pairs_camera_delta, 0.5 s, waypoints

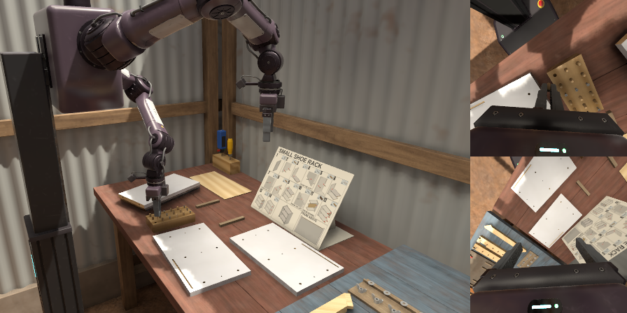R 101 -73 1061, -1 95 31, 17 -31 94, 110. L -298 216 1342, -1 95 31, 5 -31 95, 6. Base. Camera 711, 1 -95 -31

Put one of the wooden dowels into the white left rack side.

R: position x=+0 y=+0 z=+0 | L: position x=+54 y=+22 z=-53 rotation rx=+0.1 ry=-30.7 rz=-10.2 grip=-6
